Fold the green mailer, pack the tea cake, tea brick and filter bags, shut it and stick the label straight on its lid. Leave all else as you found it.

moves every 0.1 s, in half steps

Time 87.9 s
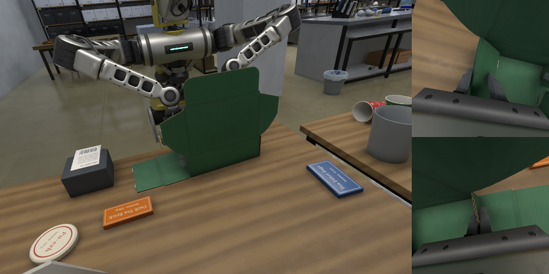C530 R478604391515592463407500463002e407520415 L528594420514588454407496465036e575515480

hold
hold
hold
hold
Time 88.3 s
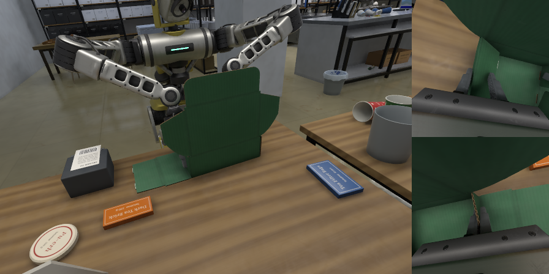C530 R479604390514592463407500463002e407520415 L528594419513588454407496464036e575515480

R500504500501498502540 L500504500501500497500
R500504500500498500540
R500504500500500500540
R500500500500500500540
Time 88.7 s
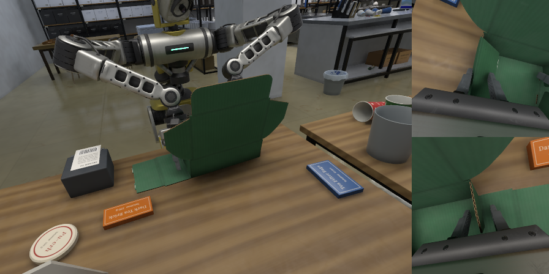C530 R479605390514592463407500463060e407520415 L528594419513588454407496464035e575515480

R500500500500500500540
R500500500500500500513
hold
hold
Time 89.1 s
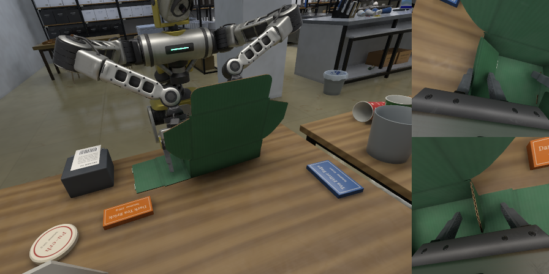C530 R479605391514592463407500463088e407520415 L528594419514588454407496464033e575515480

R499490503
R495470510
R491448521
R489430528
